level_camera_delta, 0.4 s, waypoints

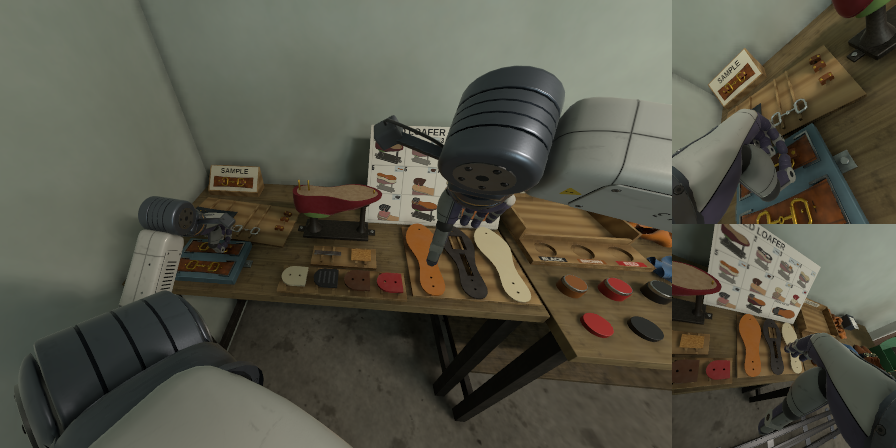R 176 270 277, 0 100 0, 61 0 79, 96, tips 15 -12 123, 21 106 124, 4 106 125, -13 107 122, -28 104 102. L -305 496 470, 0 100 1, -4 1 -100, 0, tips 18 -36 105, 20 -51 106, 7 -43 74, -10 -40 65, -22 -39 59. Base. Head 38 42. Camera 532, 0 66 75, 100 0 0

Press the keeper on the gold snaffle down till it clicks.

R500500500 L499516500t500495501i499500501m499500500r500500501l500500500 B500500500
